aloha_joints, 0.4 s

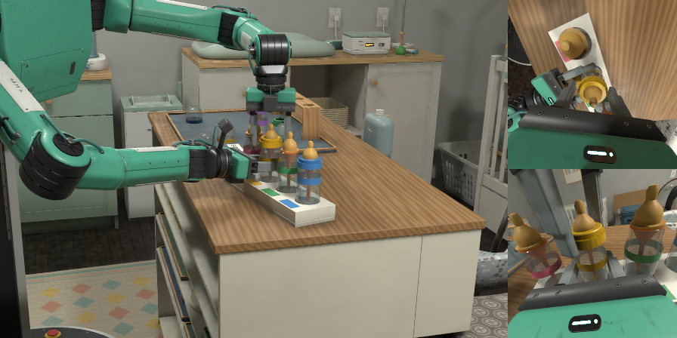R joints 55 17 -92 91 -38 -29 -82, 623 153 915, 66 74 -14, 75 -66 1, 50. L joints 79 34 -85 94 -100 90 167, 618 148 970, 0 0 -100, 95 30 0, 62. Torso joints 691. Base. Camera 1116 -1316 1385, -33 90 -30, 94 35 1
[1.375, 0.590, -1.477, 1.634, -1.741, 1.564, 2.914, 0.57, 0.955, 0.303, -1.600, 1.582, -0.671, -0.500, -1.425, 0.46, 0.691, 0.000, 0.000, 0.000]

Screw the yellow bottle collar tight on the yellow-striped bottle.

[1.375, 0.590, -1.476, 1.634, -1.740, 1.564, 2.910, 0.38, 0.955, 0.303, -1.600, 1.582, -0.672, -0.500, -1.425, 0.37, 0.691, 0.000, 0.000, 0.000]
